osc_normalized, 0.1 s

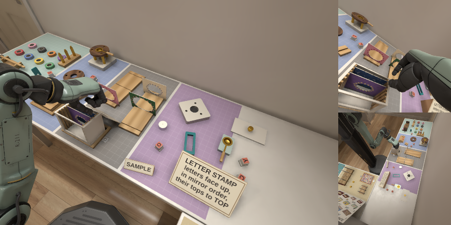R 480 -89 151, 7 -7 -100, 91 -41 9, 6, tips 20 39 149, 21 74 150, 8 53 89, -13 48 79. Base. Camera 155 -409 619, 61 9 -78, 20 -98 5

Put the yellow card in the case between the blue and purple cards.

[0.004, -0.041, -0.007, 0.089, -0.039, -0.005, 0.89, 0.000, 0.000, 0.000, 0.000, 0.000, 0.000, 0.000, 0.000, 0.000, 0.000, 0.000, 0.000, 0.000, 0.000, 0.000]
